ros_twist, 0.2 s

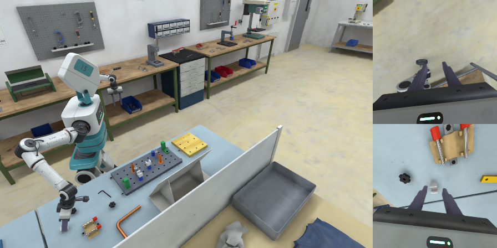R -8 -658 59, -34 -2 -94, 6 -100 0, 50. L 202 469 183, 0 0 -100, 98 17 0, 50. Base. Camera 541 -1418 1147, 14 82 -56, 98 -18 -2

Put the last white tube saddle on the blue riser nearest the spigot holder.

right_twist: {linear: {x: -0.014, y: 0.008, z: -0.004}, angular: {x: 0.00, y: 0.00, z: 0.39}}
right_gripper: {position: 0.050}
left_twist: {linear: {x: 0.000, y: 0.000, z: 0.000}, angular: {x: 0.00, y: 0.00, z: 0.00}}
left_gripper: {position: 0.050}
cmd_vel: {linear: {x: 0.000, y: 0.000}, angular: {z: 0.00}}
